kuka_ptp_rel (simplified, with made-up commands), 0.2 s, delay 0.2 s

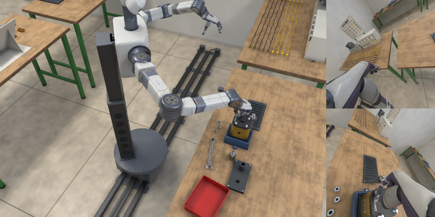R joints 84 77 -93 89 98 -45 -16, 567 -450 180, 0 -1 -100, 92 40 -1, 4, tips 15 34 124, 16 61 125, 7 45 63, -10 42 56, -22 42 51. L joints 69 44 -52 108 52 -93 49, 590 205 298, 0 0 -100, -100 0 0, 96, tips 15 12 123, 21 -106 124, 4 -106 125, -13 -107 122, -28 -104 102. Torso joints 816. Base. Camera 9 -1438 1372, 9 68 -73, 99 -17 -3

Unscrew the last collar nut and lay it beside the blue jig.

R: PTP_REL {A1 -3.87, A2 -6.53, A3 7.19, A4 -12.01, A5 5.38, A6 -16.24, A7 -23.46}
R: GRIP(0.0)
L: PTP_REL {A1 -0.11, A2 0.12, A3 0.03, A4 0.02, A5 0.01, A6 0.14, A7 -0.05}
